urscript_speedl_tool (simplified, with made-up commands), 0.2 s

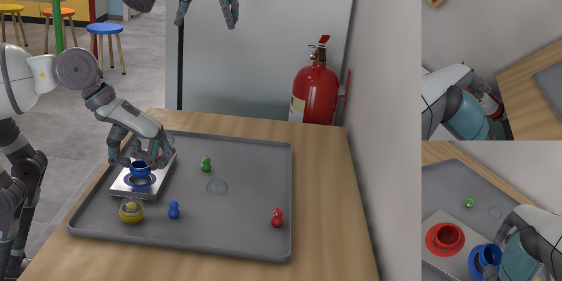R -128 513 922, 0 100 0, 99 0 -13, 24, tips 25 27 133, 25 88 135, 9 56 78. L -3 276 1332, 0 100 0, -100 0 4, 119, tips 21 14 152, 30 -130 154, 6 -130 154. Camera 1324, 2 43 90, 100 -5 0

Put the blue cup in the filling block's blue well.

right: speedl(in_tool([-0.006, -0.003, 0.025, 0.00, 0.00, 0.00]), a=5)
right: rq_move(236)
right: set_thumb([0.000, 0.000, 0.000])
right: set_index([0.000, 0.000, 0.000])
right: set_middle([0.000, 0.000, 0.000])
left: speedl(in_tool([0.000, 0.000, 0.000, 0.00, 0.00, 0.00]), a=5)
left: rq_move(0)
left: set_thumb([0.000, 0.000, 0.000])
left: set_index([0.000, 0.000, 0.000])
left: set_middle([0.000, 0.000, 0.000])
